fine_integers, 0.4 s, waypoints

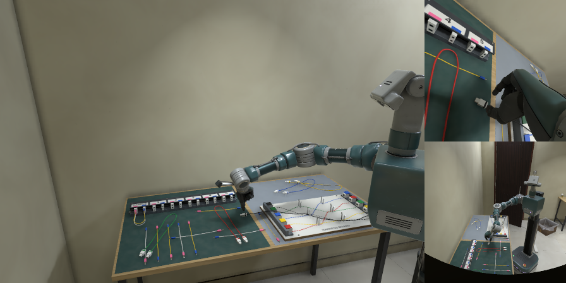R 629 -96 58, -13 -6 -99, 42 -91 0, 13, tips 15 27 124, 15 67 125, 6 43 74, -10 40 66, -21 39 59. Base. Camera 89 929 745, 55 -78 -29, -82 -57 -2
62947,-9628,5792,30322,6647,-2200,1300,1525,2697,12408,1534,6694,12541,643,4299,7369,-986,4035,6587,-2101,3944,5913,0,0,0

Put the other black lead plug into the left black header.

62578,-9670,1683,30008,6416,-3681,1295,1520,2704,12410,1530,6712,12533,628,4312,7367,-998,4002,6520,-2142,3958,5870,1,-1,-1
